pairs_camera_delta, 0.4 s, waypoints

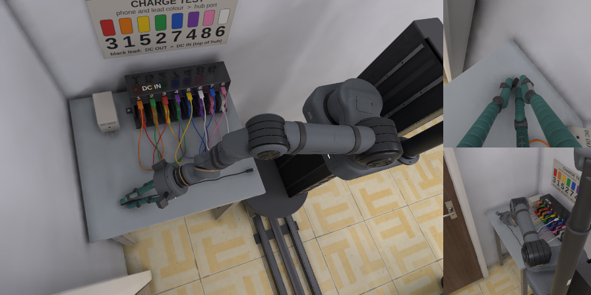R -298 170 904, -87 40 30, -40 -18 -90, 23. Base. Camera 960, 17 -38 -91

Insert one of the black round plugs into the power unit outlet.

position x=-1 y=+2 z=+4 grip=-23 | base forward=+0 left=+0 turn_left=+0.0
